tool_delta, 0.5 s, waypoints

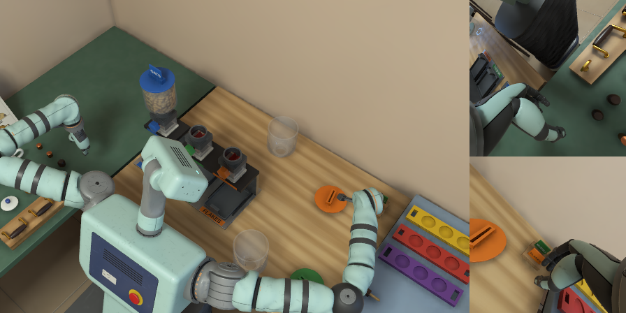R 416 1379 812, 0 100 0, 66 0 75, 20, tips 13 23 104, 17 55 105, 3 56 105. L -543 1354 1049, -40 84 37, -66 -54 52, 31, tips 13 -9 104, 12 -69 105, 5 -37 62. Base. Camera 1478, -1 80 60, 100 1 0

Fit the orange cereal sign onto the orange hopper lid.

R505569519500500500499t500500500i500500500m500500500 L499500501500500500501t500500500i500500500m500500499 B500500500
